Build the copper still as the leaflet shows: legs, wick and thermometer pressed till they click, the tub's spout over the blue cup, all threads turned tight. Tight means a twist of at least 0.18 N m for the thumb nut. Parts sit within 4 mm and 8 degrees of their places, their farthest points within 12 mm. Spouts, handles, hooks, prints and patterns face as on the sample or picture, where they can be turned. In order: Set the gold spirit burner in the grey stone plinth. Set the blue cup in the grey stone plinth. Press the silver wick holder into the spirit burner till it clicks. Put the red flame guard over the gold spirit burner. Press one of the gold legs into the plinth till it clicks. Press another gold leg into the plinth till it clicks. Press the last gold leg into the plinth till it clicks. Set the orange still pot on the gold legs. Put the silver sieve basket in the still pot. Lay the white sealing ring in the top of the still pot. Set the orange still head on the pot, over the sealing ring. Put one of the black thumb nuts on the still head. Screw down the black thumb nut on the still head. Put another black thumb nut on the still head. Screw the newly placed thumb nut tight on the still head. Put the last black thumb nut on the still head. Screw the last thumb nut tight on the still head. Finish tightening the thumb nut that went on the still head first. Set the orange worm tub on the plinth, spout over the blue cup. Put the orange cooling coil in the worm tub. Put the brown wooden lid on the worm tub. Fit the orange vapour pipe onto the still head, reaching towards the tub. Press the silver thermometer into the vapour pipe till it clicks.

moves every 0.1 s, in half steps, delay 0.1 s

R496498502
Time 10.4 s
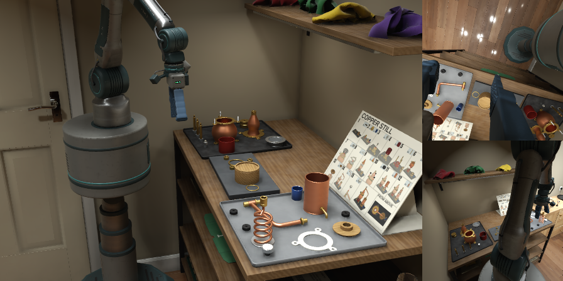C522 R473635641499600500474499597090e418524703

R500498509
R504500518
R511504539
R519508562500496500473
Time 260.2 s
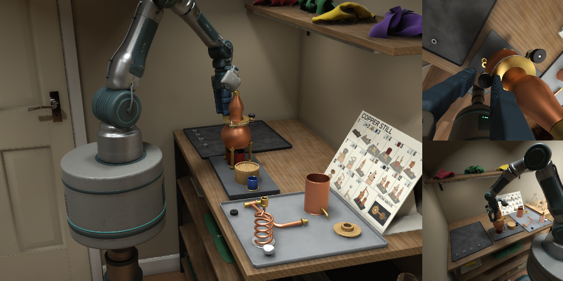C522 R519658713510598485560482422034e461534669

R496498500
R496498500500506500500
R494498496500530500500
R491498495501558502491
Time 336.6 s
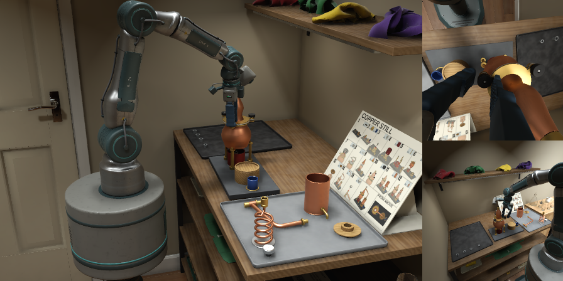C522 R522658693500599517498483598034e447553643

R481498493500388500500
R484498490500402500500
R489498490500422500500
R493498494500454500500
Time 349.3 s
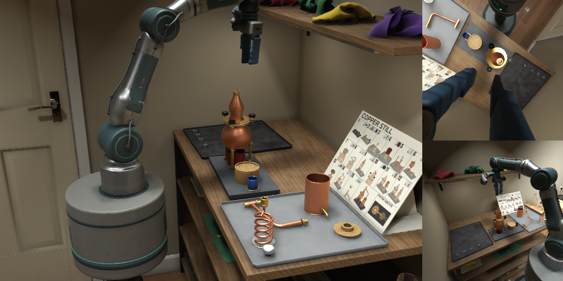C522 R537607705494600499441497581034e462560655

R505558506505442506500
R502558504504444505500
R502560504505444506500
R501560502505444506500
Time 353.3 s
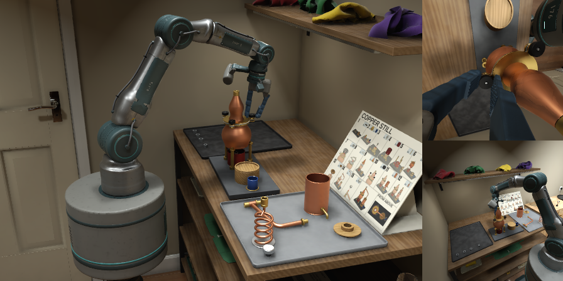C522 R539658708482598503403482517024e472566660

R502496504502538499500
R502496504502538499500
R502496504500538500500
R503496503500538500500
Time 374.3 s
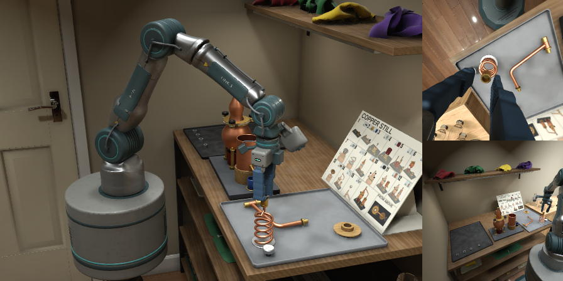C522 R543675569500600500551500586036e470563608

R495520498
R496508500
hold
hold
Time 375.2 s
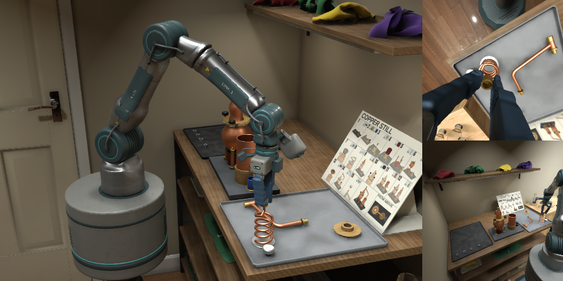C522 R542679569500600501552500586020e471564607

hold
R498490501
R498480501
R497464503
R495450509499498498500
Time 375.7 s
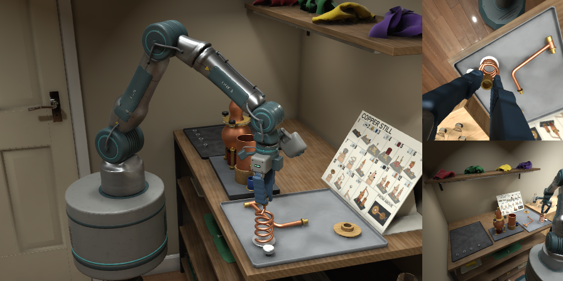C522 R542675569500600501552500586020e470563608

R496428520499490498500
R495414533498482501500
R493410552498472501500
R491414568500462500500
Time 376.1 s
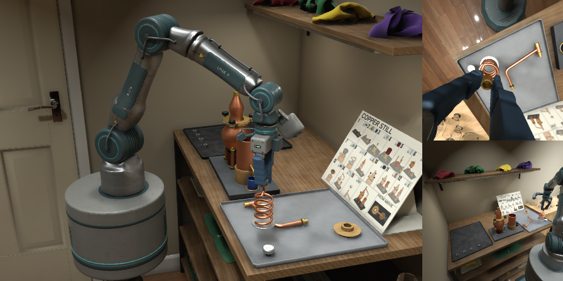C522 R542662573500600500544500590020e465560612

R490420579502454499500
R489426586500450500500
R489434593501450502500
R489440597501450502500
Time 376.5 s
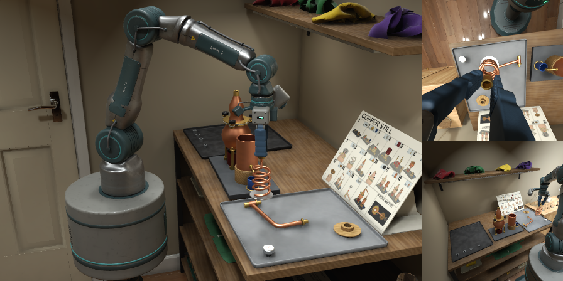C522 R540645592500600499508501600020e453554623

R490446599502450499500
R489450602502450499500
R488452604502452499500
R488454604500452500500
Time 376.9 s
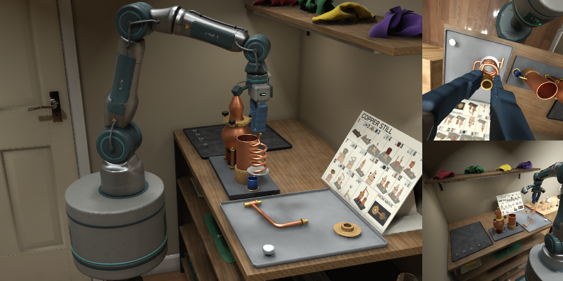C522 R538635612500600500472500596020e446552629

R489458606500450500500
R489460606503450501500
R490462608503450501500
R490464608502450499500
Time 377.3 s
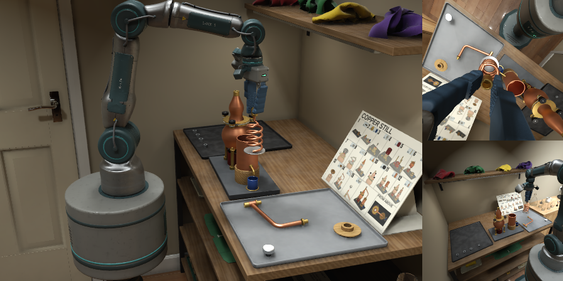C522 R536628631500600500444500583020e442551632

R488468609500452500500
R487474607502456499500
R489486602503466501500
R490500590503476501500
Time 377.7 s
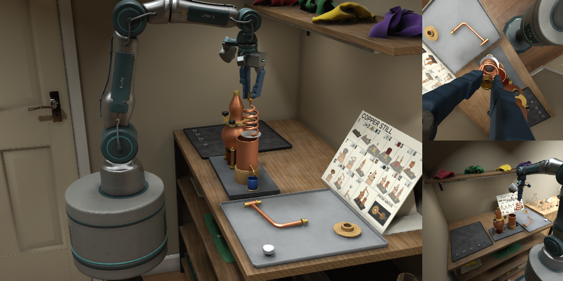C522 R534622655500600499419501559020e441551635

R493520567501486502500
R495532542502494499500
R497532519502498499500
R498522505
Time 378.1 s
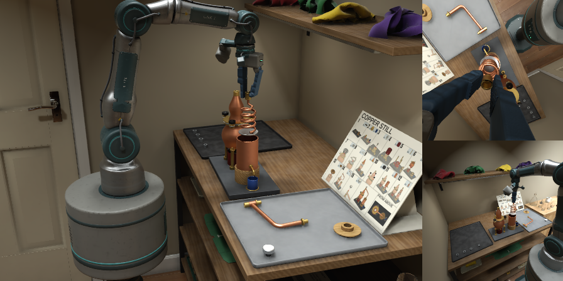C522 R533627666500600500415500553020e443552637

hold
R497502499
hold
hold
hold
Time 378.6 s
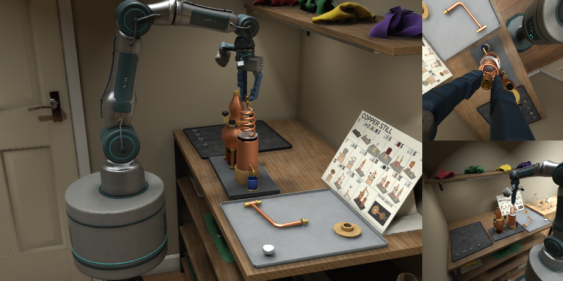C522 R533629666500600500415500553020e443552638

hold
R499496498
R498496496
hold
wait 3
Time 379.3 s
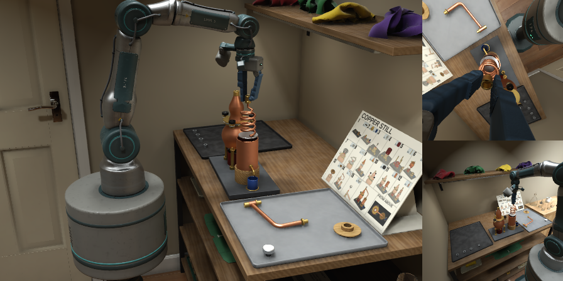C522 R533629665500600500415500553020e443552638

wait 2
R497498499
R498502501501500502500
R498506501
R498508501501500502500
R496508502
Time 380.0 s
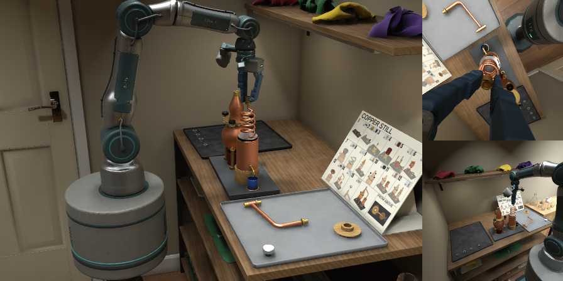C522 R533631666499600500415498553020e444552638

R496508502
R497510499
R497510499
R497508499
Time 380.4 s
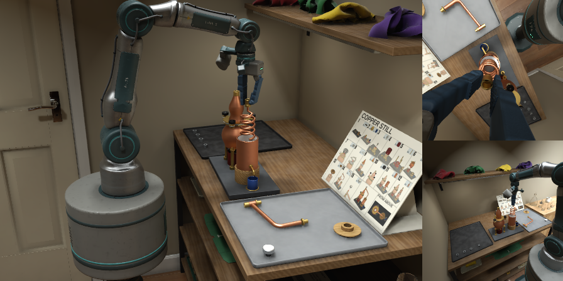C522 R533633666498600501415498553020e444552638

R497506499
hold
R499500498
hold
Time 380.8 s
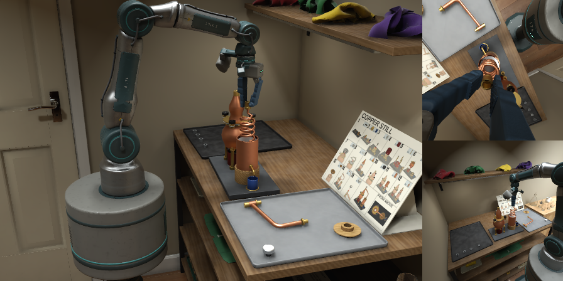C522 R533635666498600501415498553020e445552638

hold
hold
R497504499
R497516499
R497530499
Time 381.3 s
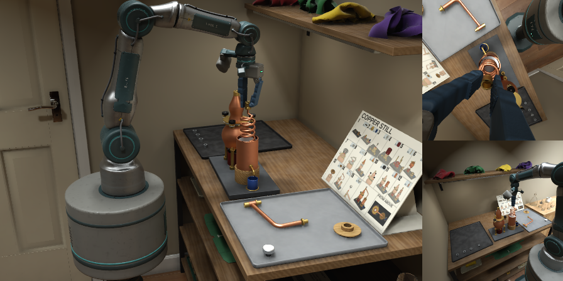C522 R533636666499600501415498553020e445552638

R497540499
R497546499
R497546499
R498546501
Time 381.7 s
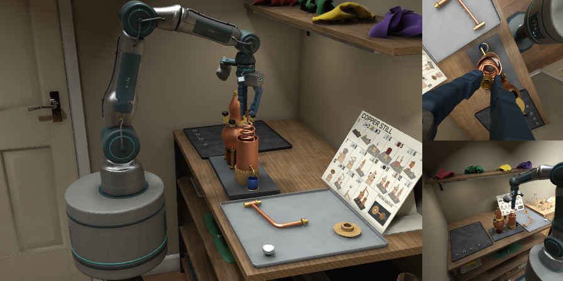C522 R533645666498600501415498553020e447553639

R498544501
R497544499
R497540499
R497532499
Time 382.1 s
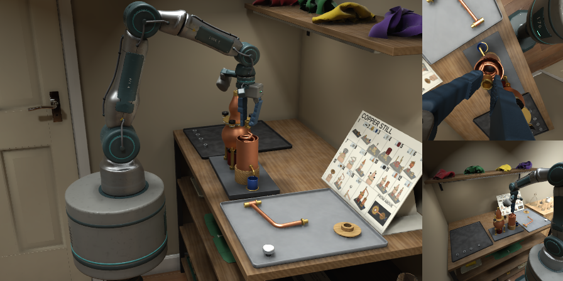C522 R533655666498600501415498553020e450554640

R497518499
R497508499
R497500499
hold
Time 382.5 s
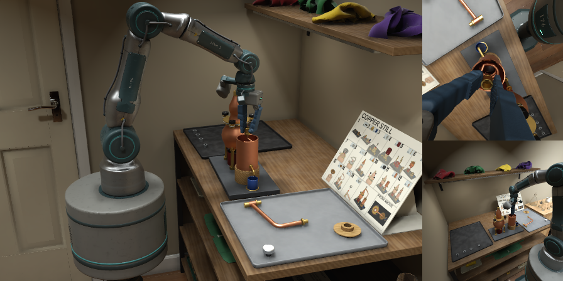C522 R533659666498600501415498553020e452554640

hold
R497498499
R497502499
R497506499
R497508499
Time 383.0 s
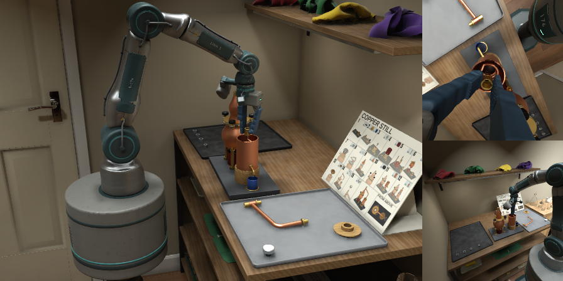C522 R533660666498600501415498553020e452554640

R498508501
R497496499
hold
hold
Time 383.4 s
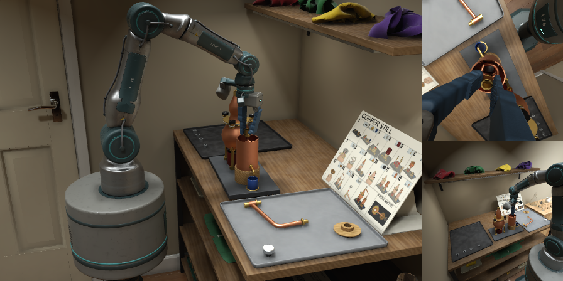C522 R533660666498600501415498553020e452554640

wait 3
R500498500500500500511
hold
hold
R497498499
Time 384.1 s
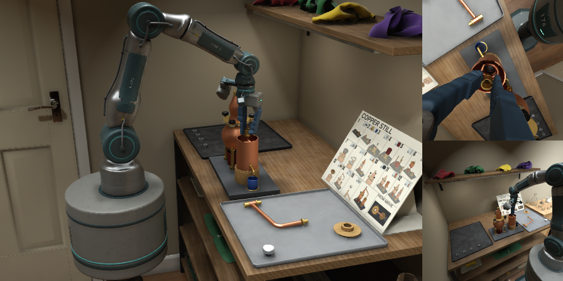C522 R533661666498600501415498553030e452554640

hold
hold
hold
R496490500
R495482502
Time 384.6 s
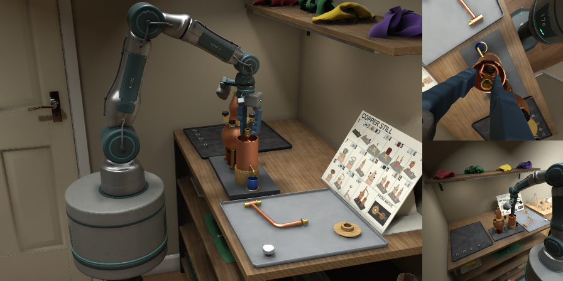C522 R533661666498600501415498553032e452554640

R495466502
R497454499
R505448491
R515454480500502500520
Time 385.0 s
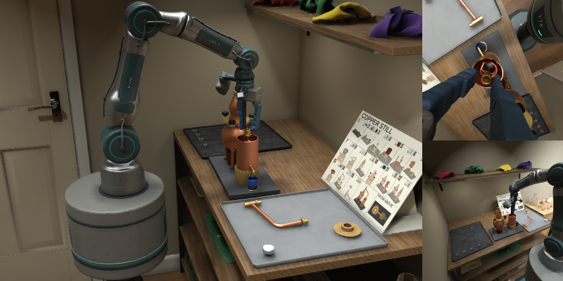C522 R532653666498600501415498553032e449553639

R536472457501504502500
R554490436501508502500
R569506420502516499500
R571514415502520499500
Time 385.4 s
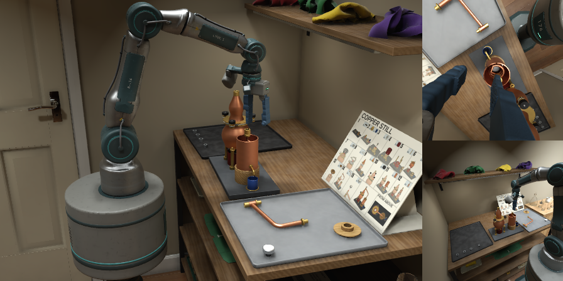C522 R541649657497600502417497556052e455555637

R572520412502522499500
R575524413500524500500
R576528415500524500500
R574530416500524500500
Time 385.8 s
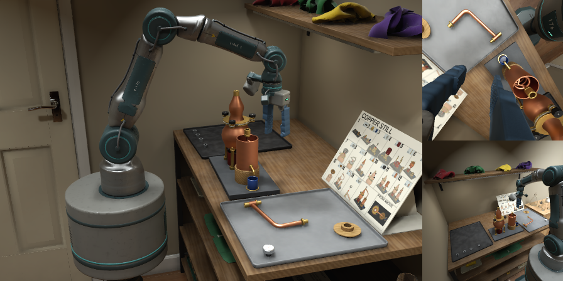C522 R557653639497600504428495569052e470560633

R573532414500524500500
R572532417501524497500
R572536417501524497500
R573538419500524500500
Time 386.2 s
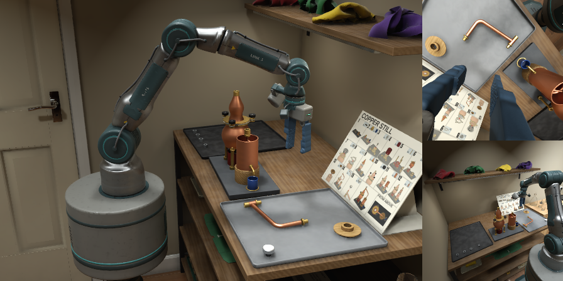C522 R573660621497600506440494580052e485570626

R571540419500524500500
R570544422500524500500
R568548423502524499500
R567554426500524500500
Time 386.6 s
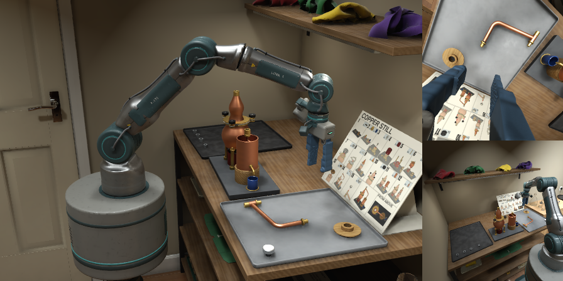C522 R588669605497600507455492589052e500585617

R564560427500524500500
R560568433500522500500
R551578444500518500500
R541584455500514500500
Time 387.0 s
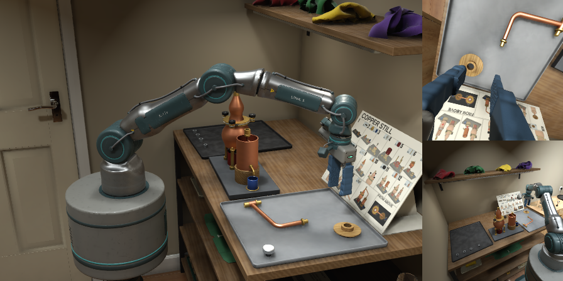C522 R601683590497600509471491595052e513606608

R525580473
R512568488499504498500
R504546498
R498528501
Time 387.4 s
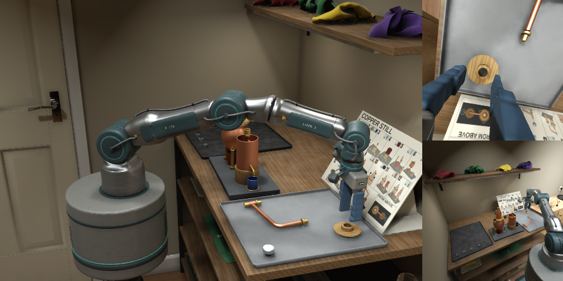C522 R606699584497600509476490597052e518619605

hold
R496502502
hold
hold
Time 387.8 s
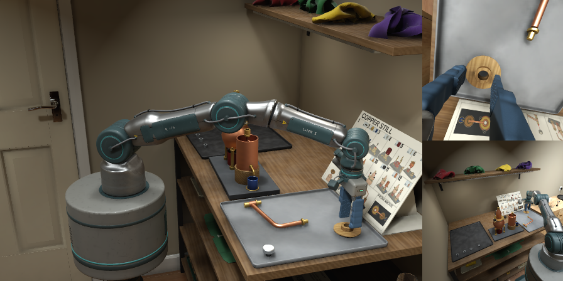C522 R606702584497600509476491597052e518619605

hold
hold
R494496505
hold
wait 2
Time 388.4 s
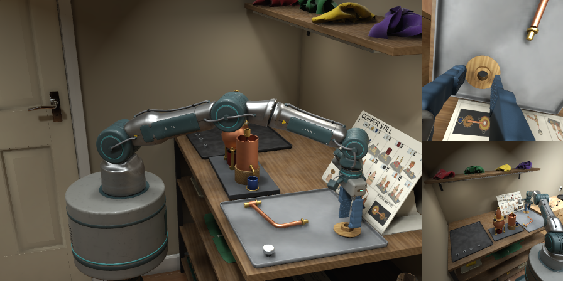C522 R606702585497600509476491597052e518618605

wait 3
R497504503499500498500
R496514506
R495522504
R498526501
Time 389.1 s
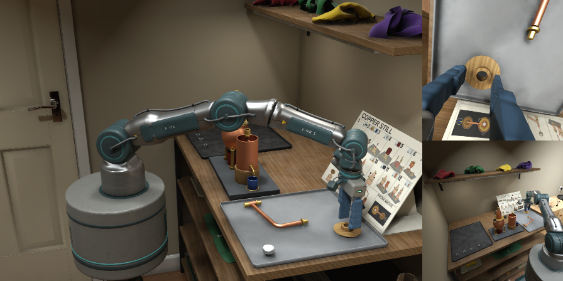C522 R606704585498600508476491597052e518618606

R498524496
R498516496
R497506499
hold
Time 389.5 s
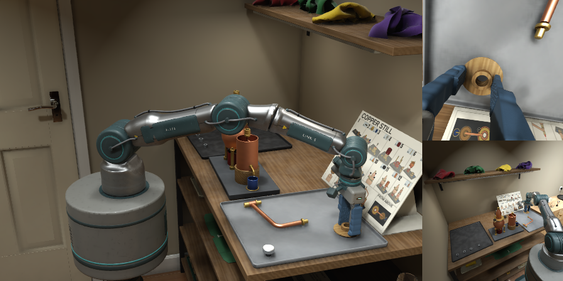C522 R606709584498600508476491597051e519621605

hold
hold
R496498502500500500474
hold
hold
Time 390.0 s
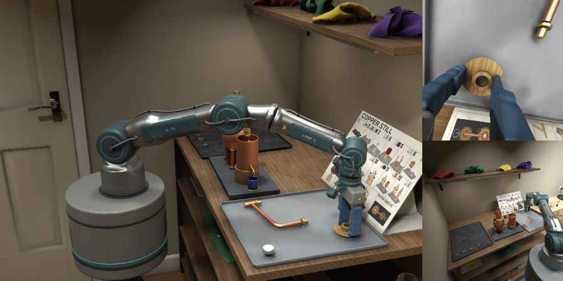C522 R606709584498600508476492597051e519621605

hold
hold
hold
hold
hold
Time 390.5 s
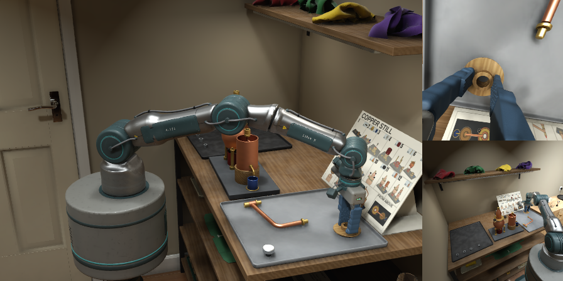C522 R606709584498600508476492597037e519621605

R496490502
R496480502
R497460503
R494446505
R485424516
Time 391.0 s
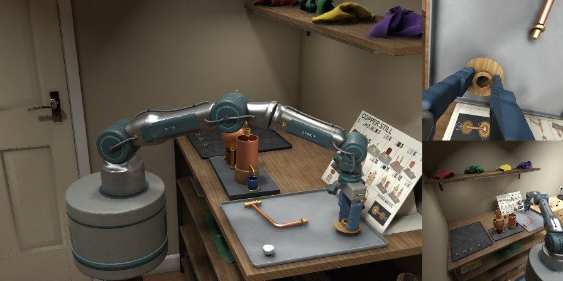C522 R606704585498600508476492597037e518619605

R477410528
R464402543
R456408553500502500500
R447414563
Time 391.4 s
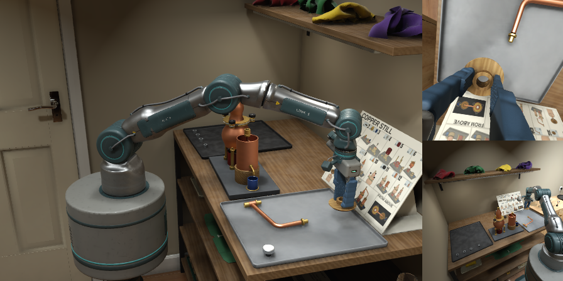C522 R600684592499600508476492597037e510600611

R444424569
R440432576
R439438578
R436442582501502502500
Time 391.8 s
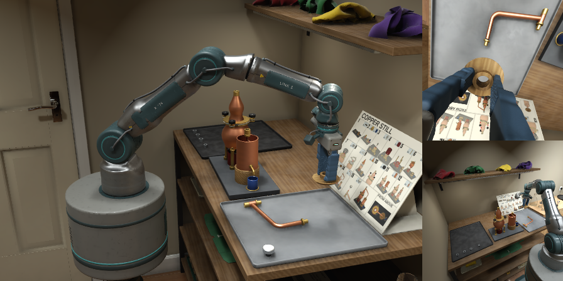C522 R588670607499600508476492597037e498582619

R434446583
R432452583
R431454586
R431456586
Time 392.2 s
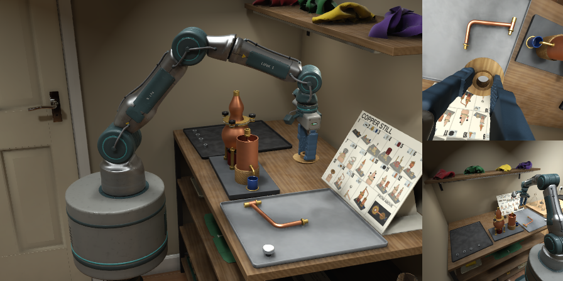C522 R575661624499600508477492597037e484569627

R431458586503502501500
R431460586
R432460588
R432462588
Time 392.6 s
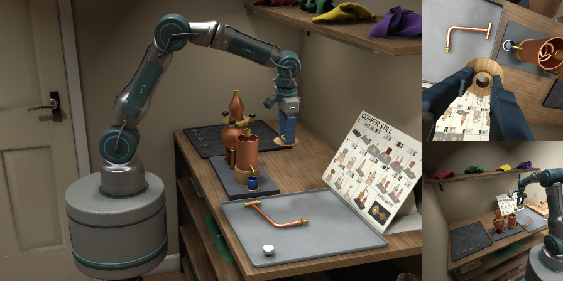C522 R561652642499600508478492597037e470560634

R431464586
R437472579501502502500
R445478569
R459492554
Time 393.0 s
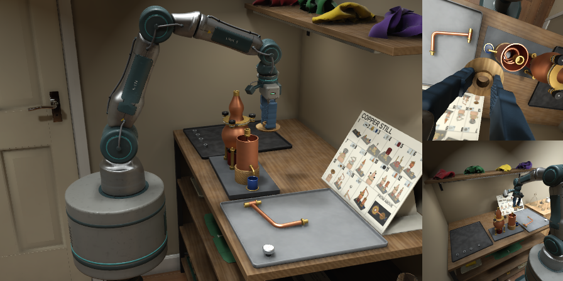C522 R548647658499600508479492598037e459556638

R471502537
R484512518
R494514505
R497510499
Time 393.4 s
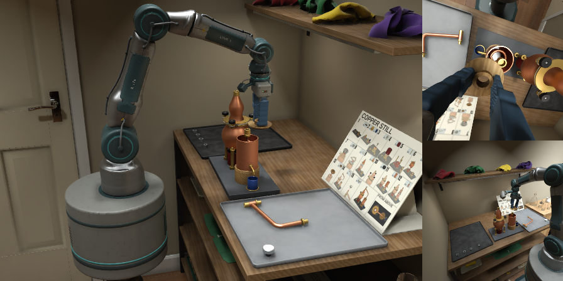C522 R545649663498600508479492597037e457555639

hold
hold
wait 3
R499498498
R501498497
